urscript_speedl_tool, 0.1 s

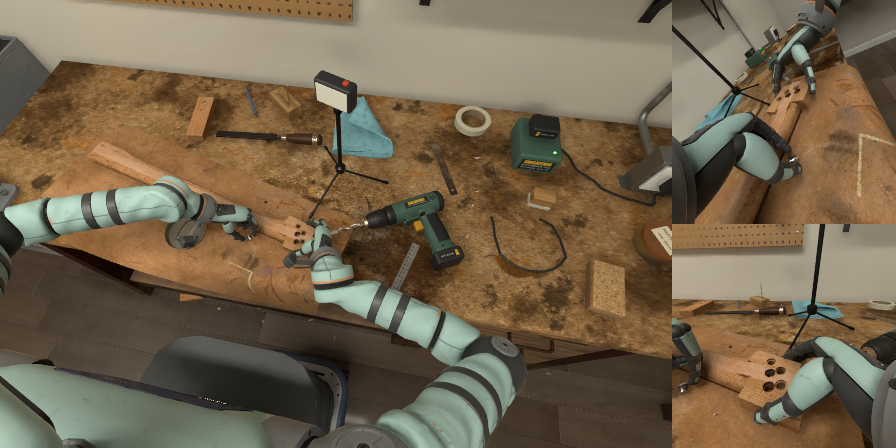R -106 724 332, -64 71 30, 43 0 90, 68, tips 12 -2 105, 18 78 106, 3 78 105. L -237 729 345, 11 98 -18, -91 2 -42, 8, tips 13 -24 105, 13 -54 106, 5 -36 63. Base. Camera 750, -3 89 45, 100 4 0

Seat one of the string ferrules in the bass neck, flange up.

speedl(in_tool([0.000, 0.000, 0.000, 0.00, 0.00, 0.00]), a=5) # right
rq_move(89) # right
set_thumb([0.000, 0.000, 0.000]) # right
set_index([0.000, 0.000, 0.000]) # right
set_middle([0.000, 0.000, 0.000]) # right
speedl(in_tool([-0.004, 0.003, 0.015, 0.00, 0.00, 0.00]), a=5) # left
rq_move(229) # left
set_thumb([0.000, 0.000, 0.000]) # left
set_index([0.000, 0.000, 0.000]) # left
set_middle([0.000, 0.000, 0.000]) # left
set_base([0.000, 0.000, 0.00])
